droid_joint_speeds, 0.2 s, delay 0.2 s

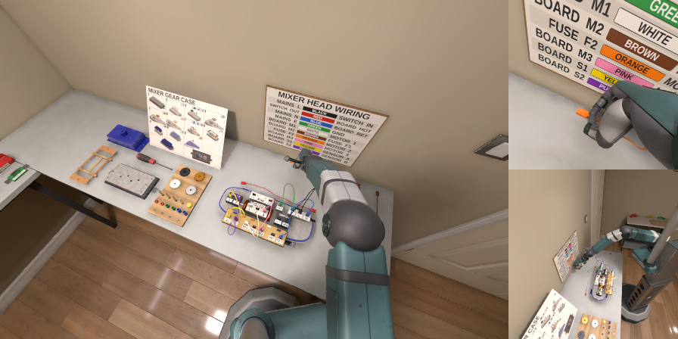R joints -76 69 65 5 28, 212 731 72, -25 19 -95, 59 81 0, 0, tips 18 39 107, 19 51 108, 7 46 62. Torso joints 738. Base. Head 82 58. Camera -50 242 855, 7 52 -85, 99 -14 0

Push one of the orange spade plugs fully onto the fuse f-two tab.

[0.01, -0.05, 0.04, 0.01, 0.02, 1.00, 0.000, 0.000, 0.000, 0.000, 0.000, 0.000, 0.000, 0.000, 0.000, 0.001, 0.000, 0.000, 0.00, 0.00, 0.00]
